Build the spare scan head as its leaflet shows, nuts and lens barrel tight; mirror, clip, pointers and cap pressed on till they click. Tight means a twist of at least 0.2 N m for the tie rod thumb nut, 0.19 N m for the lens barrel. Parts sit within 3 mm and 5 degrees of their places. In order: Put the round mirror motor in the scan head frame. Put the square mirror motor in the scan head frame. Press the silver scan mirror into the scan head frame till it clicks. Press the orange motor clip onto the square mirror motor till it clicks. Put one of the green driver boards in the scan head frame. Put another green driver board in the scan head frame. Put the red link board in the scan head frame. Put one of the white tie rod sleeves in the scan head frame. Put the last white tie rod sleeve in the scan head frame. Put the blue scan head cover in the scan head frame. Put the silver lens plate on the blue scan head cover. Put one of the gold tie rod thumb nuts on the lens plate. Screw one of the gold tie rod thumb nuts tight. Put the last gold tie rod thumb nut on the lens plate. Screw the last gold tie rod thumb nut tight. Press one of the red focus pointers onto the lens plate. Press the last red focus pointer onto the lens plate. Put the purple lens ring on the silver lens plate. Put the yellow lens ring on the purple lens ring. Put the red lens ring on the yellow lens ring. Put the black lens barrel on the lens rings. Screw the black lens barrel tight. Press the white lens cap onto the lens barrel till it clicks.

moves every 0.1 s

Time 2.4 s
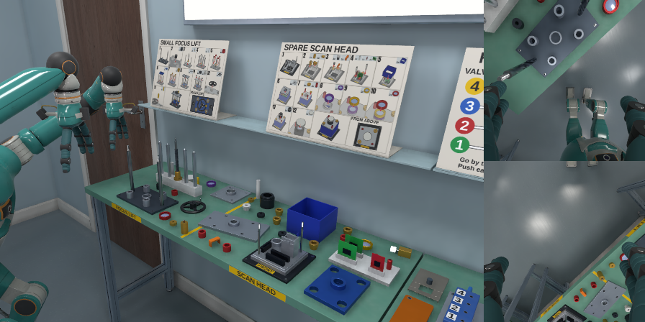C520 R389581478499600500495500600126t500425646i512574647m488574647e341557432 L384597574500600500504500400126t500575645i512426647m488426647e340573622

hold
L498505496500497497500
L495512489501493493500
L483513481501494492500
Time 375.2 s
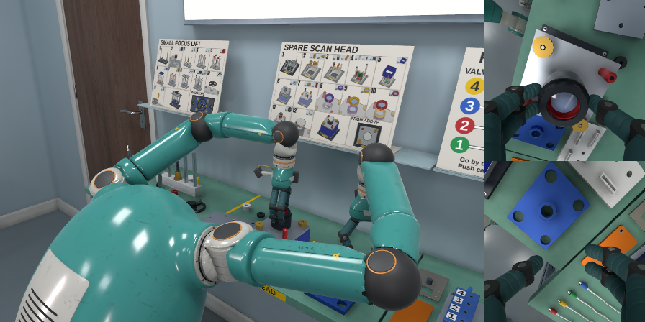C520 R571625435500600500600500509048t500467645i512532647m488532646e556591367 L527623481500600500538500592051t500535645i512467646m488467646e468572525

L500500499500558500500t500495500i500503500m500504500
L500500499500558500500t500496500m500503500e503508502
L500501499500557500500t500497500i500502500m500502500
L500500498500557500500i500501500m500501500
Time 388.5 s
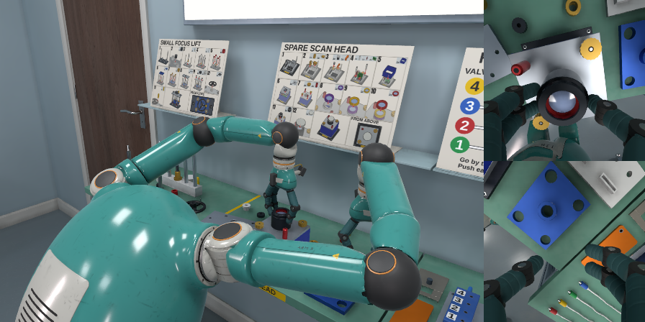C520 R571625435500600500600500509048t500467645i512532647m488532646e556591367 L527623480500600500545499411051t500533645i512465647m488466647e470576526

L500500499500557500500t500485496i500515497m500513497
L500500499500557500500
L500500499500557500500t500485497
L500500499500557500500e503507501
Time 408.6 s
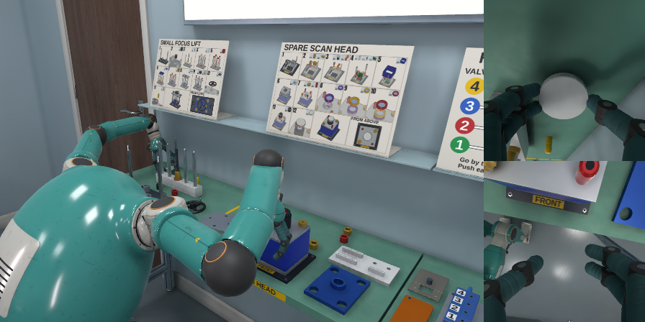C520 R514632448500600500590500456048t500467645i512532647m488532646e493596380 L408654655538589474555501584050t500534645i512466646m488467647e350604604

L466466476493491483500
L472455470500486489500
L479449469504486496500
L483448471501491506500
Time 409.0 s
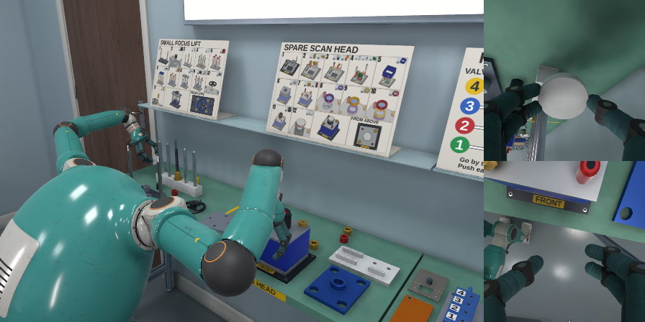C520 R513632448500600500590500456048t500467645i512532647m488532646e493596380 L396636644556580480540494592050t500534645i512466646m488467647e324595592

L484450472496497511500
L496457465496502507500
L509464456499505499500
L516468451501506495500
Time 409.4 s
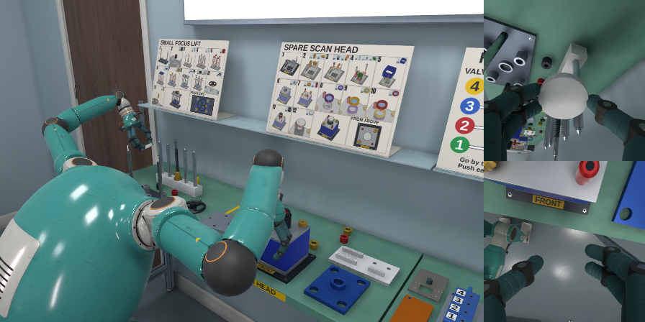C520 R514633448500600500590500456048t500467645i512532647m488532646e493596380 L393617628550584479540500592050t500534645i512466646m488467647e318591587

L521470450501507495500
L529479451502509501500
L538489453505510509500
L545501457508511517500e544497530
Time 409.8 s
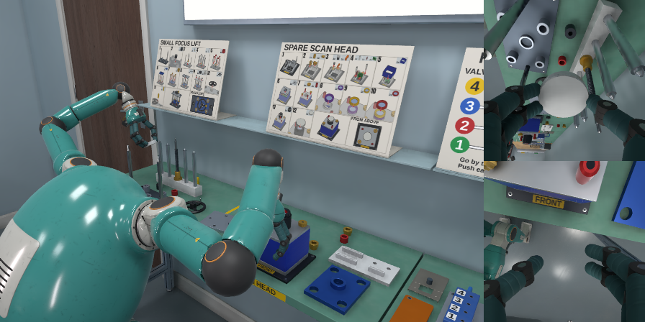C520 R514632448500600500590500456048t500467645i512532647m488532646e493596380 L405608607545586477551496586050t500534645i512466646m488468646e320590588

L549510461511512521500e561494534
L551514463513512523500e576492532
L550517464513511523500e583491524
L547520463512511518500
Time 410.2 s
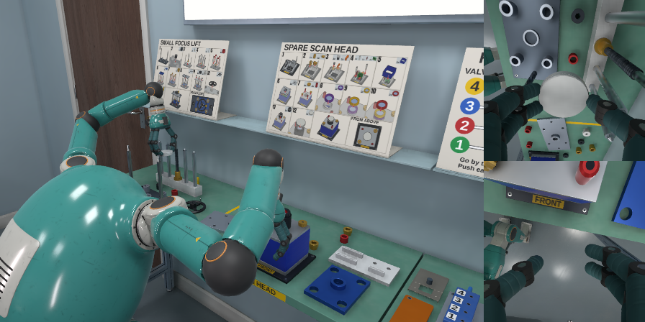C520 R514632448500600500590500456048t500467645i512532647m488532646e493596380 L425614591512599489565501576050t500534645i512466646m488468646e351587601

L544525462510512513500e567492504
L539529462506513506500e551492498
L534530464503513501500
L526527470501512499500
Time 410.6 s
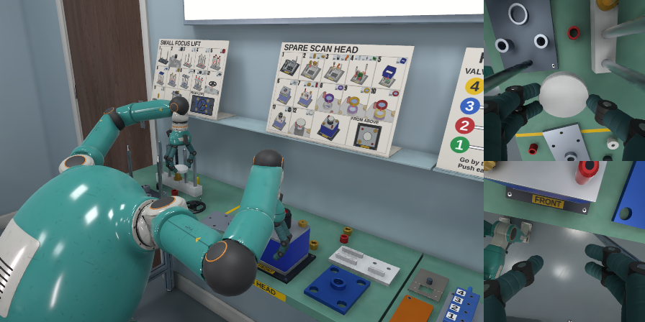C520 R514633448500600500590500456048t500467645i512532647m488532646e493596380 L442625575499600499578501563050t500534645i512466646m488468646e375584601

L519521478500509498500
L510511488500505498500
hold
hold
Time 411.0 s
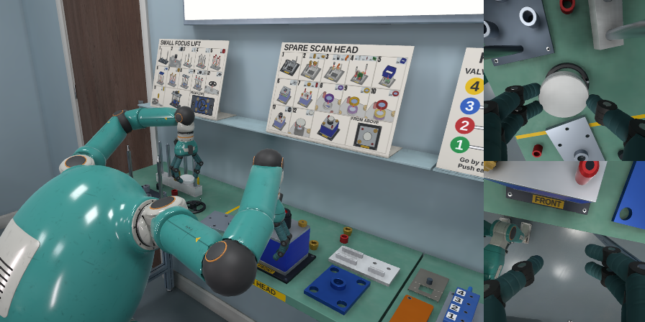C520 R514632448500600500590500457048t500467645i512532647m488532646e493596380 L447631569500600500583500556050t500534645i512466646m488468646e382586601

L500500500
hold
B500497500
B500491500
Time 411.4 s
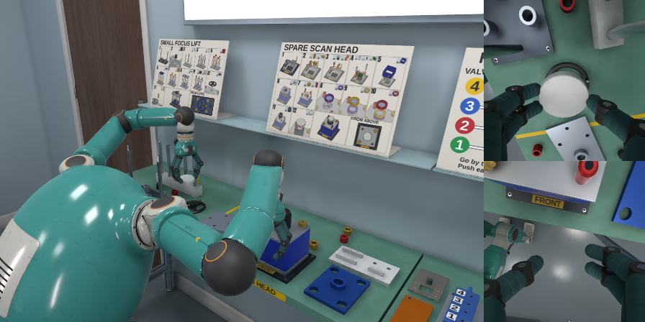C520 R514632448500600500590500456048t500467645i512532647m488532646e493596380 L448631569501600499583500556050t500534645i512466646m488468646e382587600

B500485500
B500479501
B499474501
B499470501
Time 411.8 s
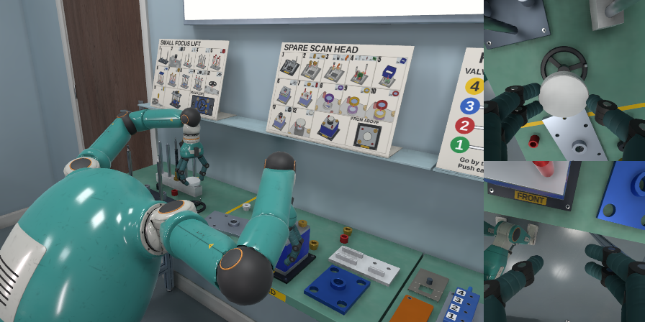C520 R520632443500600500590500457048t500467645i512532647m488532646e500596374 L454631564501600499583500556050t500534645i512466646m488468646e388587595

B500467500
B500465500
B500465501
B499465501
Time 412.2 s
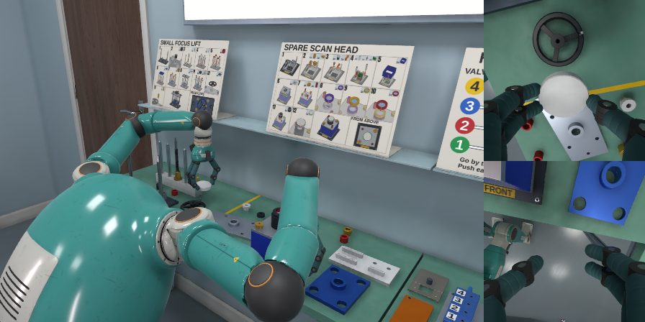C520 R533633432500600500590500457048t500467645i512532647m488532646e511596365 L466631552500600500583500556050t500534645i512466646m488468646e398587585

B499466501
B499468501
B500472501
B500476500
